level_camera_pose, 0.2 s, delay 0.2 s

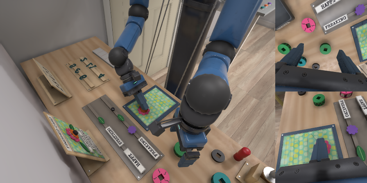R 42 517 383, 48 69 -54, -75 1 -66, 0. L 132 437 188, 0 100 -1, -6 0 100, 94. Camera 556, 2 74 67, 100 -3 0
R511629346548569446425501434000 L533609297500600499494500600094

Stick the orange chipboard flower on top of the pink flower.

R511633346
